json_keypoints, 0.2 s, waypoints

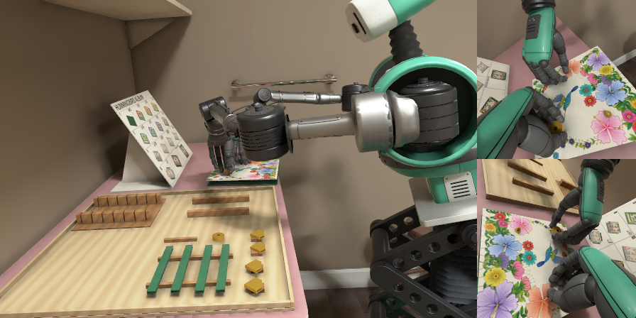R 563 -247 35, 0 -1 -100, 51 86 -1, 8, tips 14 35 124, 21 57 125, 4 60 125, -13 60 122, -28 62 109. L 579 -128 43, -11 3 -99, -33 94 6, 15, tips 15 -31 124, 22 -58 126, 4 -63 125, -12 -55 122, -27 -57 109. Base. Camera 180 981 385, 31 -92 -26, -95 -30 -7
{"right": {"points": [562.6, -246.0, 154.7, 555.5, -259.4, 34.8, 569.6, -235.3, 34.6], "thumb": [14.4, 35.4, 124.3], "index": [21.0, 56.7, 124.7], "middle": [3.5, 59.9, 125.1], "ring": [-12.7, 59.7, 122.0], "little": [-27.6, 62.1, 109.3]}, "left": {"points": [592.5, -131.5, 161.7, 573.2, -111.7, 43.7, 584.9, -144.5, 41.4], "thumb": [15.1, -30.8, 124.2], "index": [21.6, -58.2, 125.7], "middle": [4.2, -63.0, 124.7], "ring": [-12.2, -55.2, 121.9], "little": [-27.3, -56.5, 109.2]}, "base": [0.0, 0.0, 0.000]}

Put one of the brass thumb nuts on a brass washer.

{"right": {"points": [564.3, -247.0, 133.9, 556.3, -258.6, 14.0, 569.7, -235.7, 13.8], "thumb": [13.2, 37.1, 124.3], "index": [21.0, 58.8, 125.2], "middle": [3.5, 59.8, 125.1], "ring": [-12.7, 59.9, 121.9], "little": [-27.4, 62.4, 109.5]}, "left": {"points": [594.2, -132.6, 155.8, 578.1, -119.7, 37.2, 585.0, -139.1, 35.9], "thumb": [16.1, -50.4, 117.6], "index": [20.6, -47.9, 122.1], "middle": [4.9, -54.9, 122.4], "ring": [-12.2, -55.9, 121.8], "little": [-27.2, -56.5, 109.2]}, "base": [0.3, 0.2, 0.001]}
